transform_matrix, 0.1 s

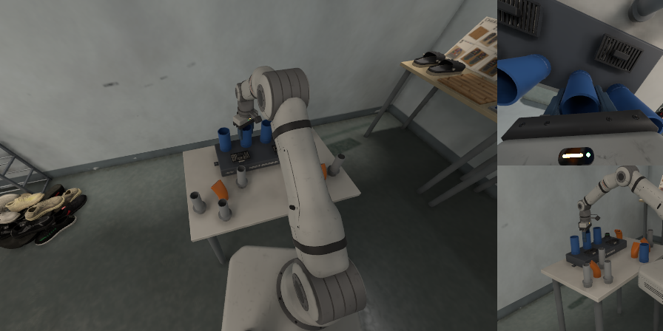R 686 211 120, 1 1 -100, -70 71 0, 55. Base. Camera -1 155 753, 62 4 -79, 6 -100 0
matrix: -0.710 -0.704 0.005 0.686 -0.704 0.710 0.005 0.211 -0.008 0.000 -1.000 0.120; gripper: 0.055
base: 0.000 0.000 0.000

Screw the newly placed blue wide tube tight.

matrix: -0.723 -0.691 0.005 0.686 -0.691 0.723 0.005 0.210 -0.007 0.000 -1.000 0.120; gripper: 0.066
